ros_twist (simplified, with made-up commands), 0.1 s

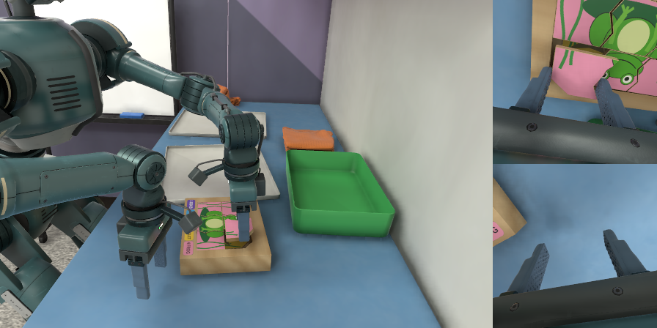R 360 -241 54, 0 0 -100, 0 -100 0, 69. L 495 -91 76, 4 7 -100, -24 97 6, 56. Base. Camera 585 -706 498, -13 90 -42, 99 15 3

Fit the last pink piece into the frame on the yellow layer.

right_twist: {linear: {x: 0.000, y: 0.000, z: 0.000}, angular: {x: 0.00, y: 0.00, z: 0.00}}
right_gripper: {position: 0.069}
left_twist: {linear: {x: 0.002, y: -0.011, z: -0.038}, angular: {x: 0.00, y: 0.00, z: 0.00}}
left_gripper: {position: 0.048}
cmd_vel: {linear: {x: 0.000, y: 0.000}, angular: {z: 0.00}}
